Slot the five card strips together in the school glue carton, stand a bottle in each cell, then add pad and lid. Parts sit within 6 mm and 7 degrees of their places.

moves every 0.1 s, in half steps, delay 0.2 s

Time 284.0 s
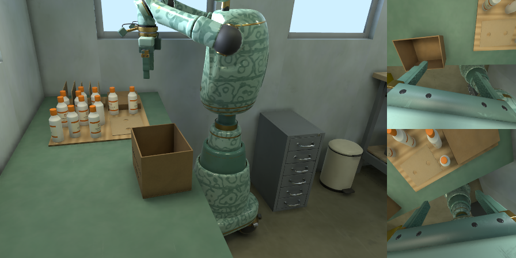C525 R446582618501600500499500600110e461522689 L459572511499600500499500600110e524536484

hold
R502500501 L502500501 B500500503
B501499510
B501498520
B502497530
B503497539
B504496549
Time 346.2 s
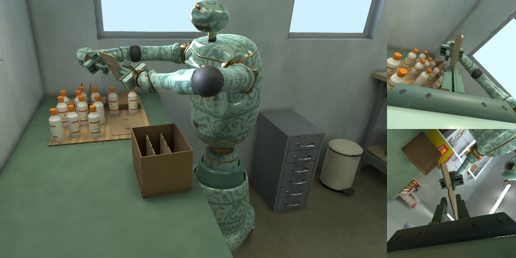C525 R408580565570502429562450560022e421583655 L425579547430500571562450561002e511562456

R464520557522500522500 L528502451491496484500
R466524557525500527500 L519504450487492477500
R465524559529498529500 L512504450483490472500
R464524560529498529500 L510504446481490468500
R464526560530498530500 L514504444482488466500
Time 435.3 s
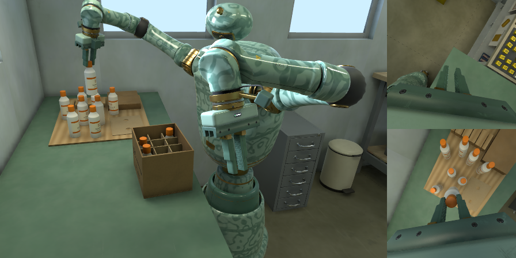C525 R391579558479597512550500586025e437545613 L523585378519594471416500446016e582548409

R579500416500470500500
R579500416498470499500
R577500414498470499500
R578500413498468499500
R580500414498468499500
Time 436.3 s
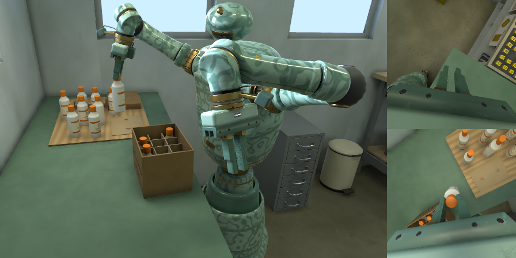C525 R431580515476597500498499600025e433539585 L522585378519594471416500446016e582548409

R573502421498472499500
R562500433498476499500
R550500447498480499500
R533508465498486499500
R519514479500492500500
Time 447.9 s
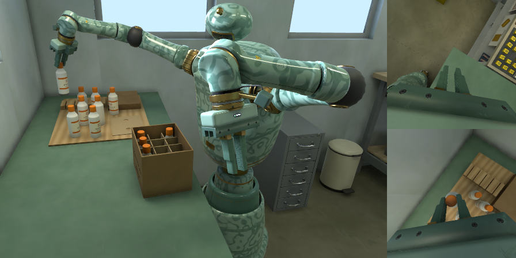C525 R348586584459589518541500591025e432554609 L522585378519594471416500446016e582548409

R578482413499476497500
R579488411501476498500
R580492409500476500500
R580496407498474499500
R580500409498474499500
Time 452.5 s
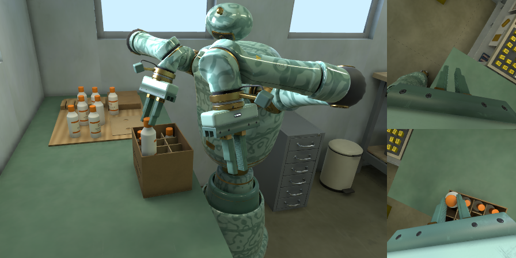C525 R466595451471590466424501566025e448549533 L523585378519594471416500446016e582548409

R502554501
R501566503
R501568503e488548492
R499568502e491546492
R500566500e494538494
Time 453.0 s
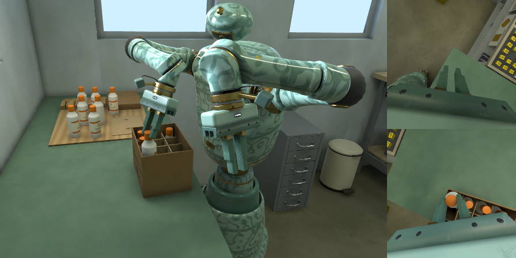C525 R467607451471590466424501566025e446555532 L523585378519594471416500446016e582548409

R502552501e496532495
R503538502
R501522503
R499512502
hold
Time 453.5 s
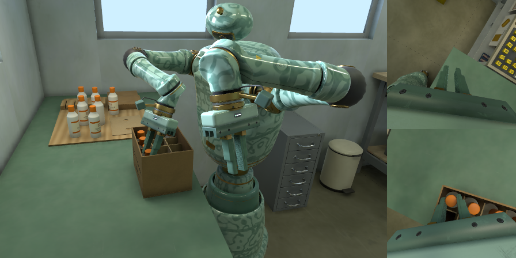C525 R467622451471590466424501566025e444565530 L523585378519594471416500446016e582548409

R502502501
hold
hold
R500498500
hold
hold
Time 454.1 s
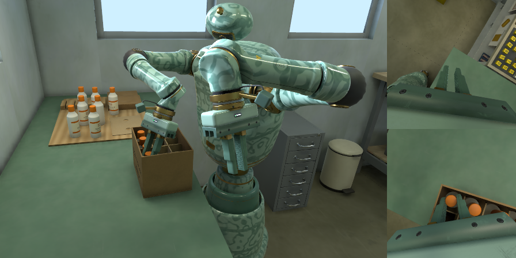C525 R467624451471590466424500565025e444566530 L523585378519594471416500446016e582548409

hold
R502500501499500502510
R502500501499500502505
R500500500500500500500
hold
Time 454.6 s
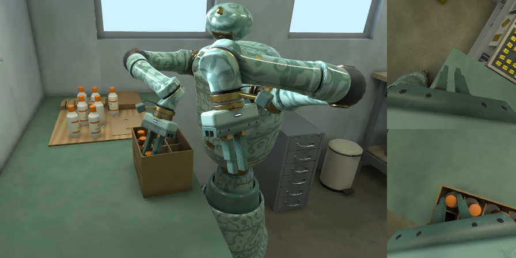C525 R467624451471589466425500566031e444566530 L523585378519594471416500446016e582548409

R501498503
R501490503
R502478501
R502462501501500498500
R499448504
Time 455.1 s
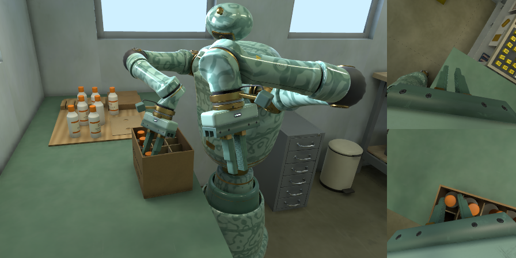C525 R467623451471590466424500565030e444565530 L523585378519594471416500446016e582548409

R488452518500506500500
R474468538500510500500
R457484560500516500500
R444494580500522500503e456492565
R436498592500526500500e454494575
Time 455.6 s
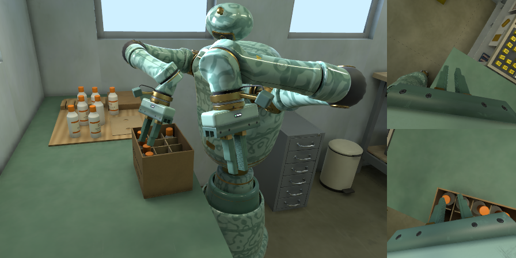C525 R462613458470590468429501570030e441557537 L523585378519594471416500446016e582548409

R435498596502526501500e457494582
R435496596502526501500
R435496596502526501500
R433498595502526501500
R432498597501526498500
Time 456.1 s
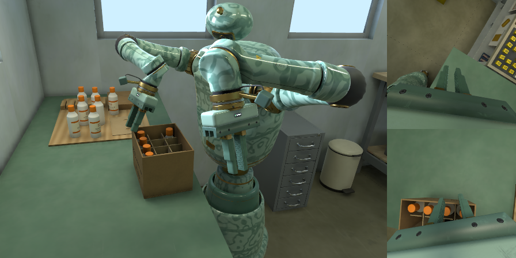C525 R445612482463589476446501584033e430556558 L523585378519594471416500446016e582548409

R434496598501526498503
R435498596502526501500e488506593
R435498596502526501500
R435498596502526501500
R435498596502526501500
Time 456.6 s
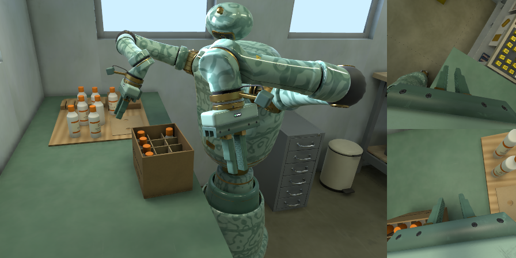C525 R429611504459590484465501594036e426556578 L523585378519594471416500446016e582548409

R435496596502526501503
R435496596500526500500
R434496598500526500500
R436498599502528501500
R434498598502528501500
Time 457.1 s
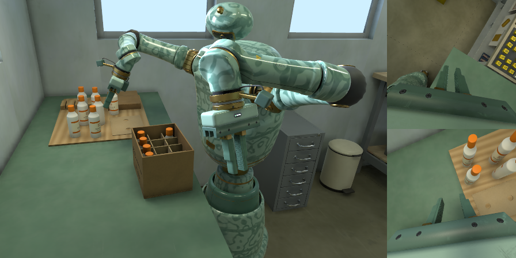C525 R412611529456590493487501599039e428558602 L523585378519594471416500446016e582548409

R435496596502526501500
R437496597502526501503
R437496597502526501500
R437498597502526501500
R436498599502526501500
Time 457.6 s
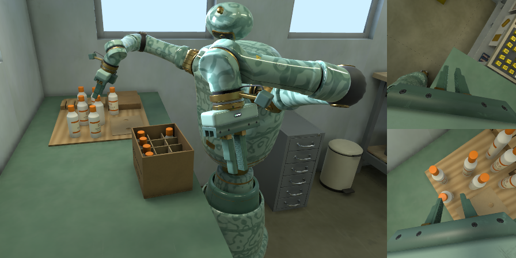C525 R396610554456589504510500599042e435562621 L523585378519594471416500446016e582548409

R435496596502526501500
R435496596500526500500
R438496596500526500503
R437496597502526501500
R438496596502526501500
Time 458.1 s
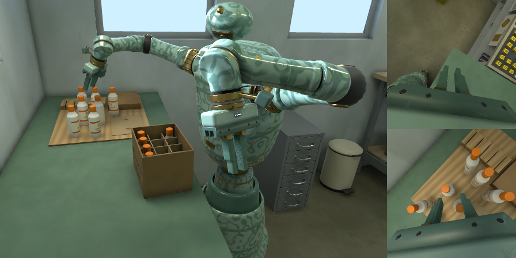C525 R377609581459590515535500594045e442567632 L523585378519594471416500446016e582548409

R440498592502526501500
R443496587502524501500
R452498574501520503500
R464502557501514503500
R475510536502510501500
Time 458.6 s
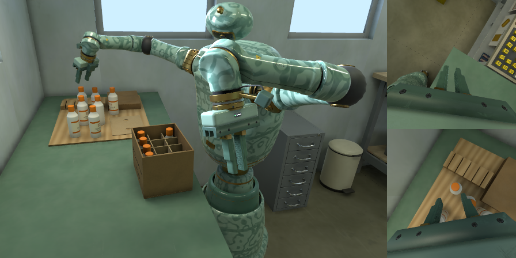C525 R363609602463590523553500585045e442568632 L522585378519594471416500446016e582548409

R488520518
R494522506
R499520502
R500514500
R503508499
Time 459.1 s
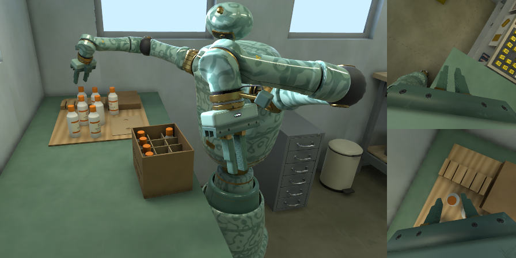C525 R359613609464590526558500582045e441569631 L522585378519594471416500446016e582548409

hold
R500500500
hold
hold
R501508498
R499518497
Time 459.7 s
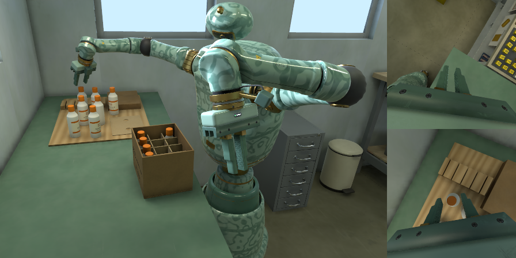C525 R359615609463589526558500582045e441569631 L523585378519594471416500446016e582548409

R498528499
R498534499
R500528500
R502520501
hold
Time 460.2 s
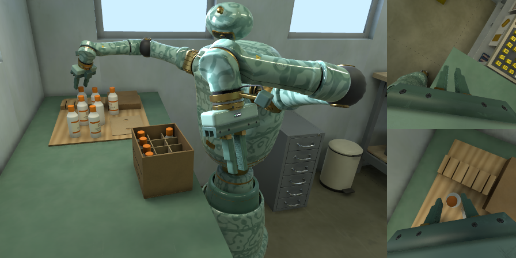C525 R358621608464589526558500582045e441571631 L522585378519594471416500446016e582548409

hold
hold
R500500500500500500460
R500500500500500500460
R500500500500500500464
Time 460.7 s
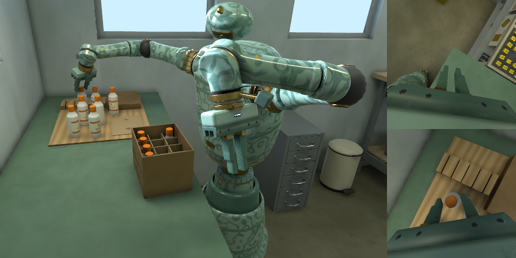C525 R358623608463589526558500582045e441572631 L523585378519594471416500446016e582548409

hold
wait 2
R502486501
R502470501
R501442498
R501418498
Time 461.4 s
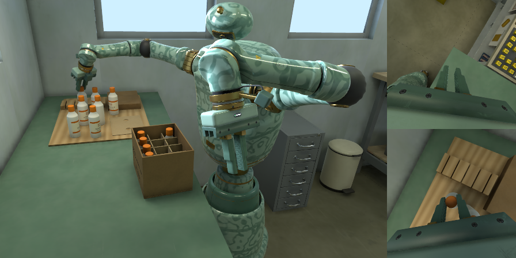C525 R358622608464589526558500582025e441571631 L522585378519594471416500446016e582548409

R504400498
R506394494502498501500
R517402478500494500500
R531418458500488500500
R548438436500480500500
